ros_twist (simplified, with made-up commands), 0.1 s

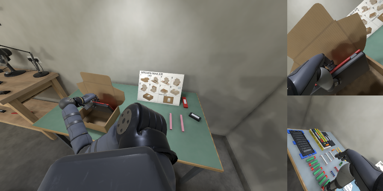R 400 -359 1023, 17 3 -98, 98 13 18, 94, tips 16 -8 124, 21 100 126, 4 102 125, -12 103 122, -28 102 104. L -234 659 979, 12 33 -94, -40 -85 -35, 18, tips 15 -21 124, 22 -54 126, 5 -53 126, -13 -52 122, -27 -53 108. Base. Head 83 39. Camera 60 86 1496, 9 77 -63, 99 -12 0

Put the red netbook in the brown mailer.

right_twist: {linear: {x: 0.000, y: 0.000, z: 0.000}, angular: {x: 0.00, y: 0.00, z: 0.00}}
right_gripper: {position: 0.094}
right_thumb: {thumb_x: 0.000, thumb_y: 0.000, thumb_z: 0.000}
right_index: {index_x: 0.000, index_y: 0.000, index_z: 0.000}
right_middle: {middle_x: 0.000, middle_y: 0.000, middle_z: 0.000}
right_ring: {ring_x: 0.000, ring_y: 0.000, ring_z: 0.000}
right_little: {little_x: 0.000, little_y: 0.000, little_z: 0.000}
left_twist: {linear: {x: -0.030, y: -0.062, z: -0.050}, angular: {x: 0.56, y: -0.25, z: -0.01}}
left_gripper: {position: 0.003}
left_thumb: {thumb_x: 0.000, thumb_y: 0.000, thumb_z: 0.000}
left_index: {index_x: 0.000, index_y: 0.000, index_z: 0.000}
left_middle: {middle_x: 0.000, middle_y: 0.000, middle_z: 0.000}
left_ring: {ring_x: 0.000, ring_y: 0.000, ring_z: 0.000}
left_little: {little_x: 0.000, little_y: 0.000, little_z: 0.000}
cmd_vel: {linear: {x: 0.000, y: 0.000}, angular: {z: 0.00}}
head: {pan: 0.00, tilt: 0.00}
